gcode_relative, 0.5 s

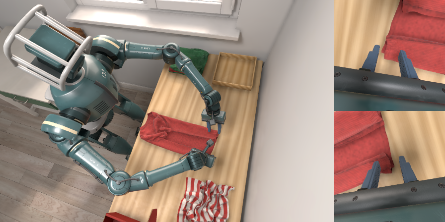R 625 -90 60, 20 38 -90, 97 -19 14, 41. L 632 46 63, 20 -40 -90, -97 2 -22, 41. Base. Camera 627 -311 1045, -25 37 -89, 94 29 -14

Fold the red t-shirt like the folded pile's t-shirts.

T1 G91 G1 X0.2 Y0.5 Z-2.6 A0.4 B0.1 C1.0 S40.5
T2 G91 G1 X5.7 Y-2.4 Z-3.9 A-0.1 B-0.4 C-0.4 S41.0
